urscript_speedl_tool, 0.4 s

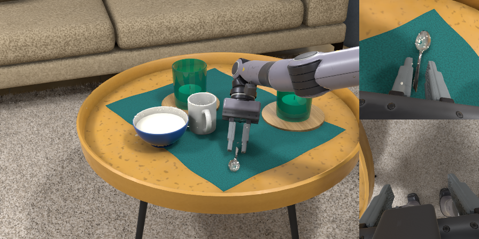R 639 565 1256, 0 100 0, 97 0 24, 94. L 121 693 1048, -17 71 -68, -98 -7 17, 24. Camera 1135, -2 50 87, 100 4 0

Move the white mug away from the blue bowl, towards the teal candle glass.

speedl(in_tool([0.000, 0.000, 0.000, 0.00, 0.00, 0.00]), a=5) # right
rq_move(0) # right
speedl(in_tool([0.066, 0.010, -0.068, -0.19, -0.01, 0.22]), a=5) # left
rq_move(81) # left
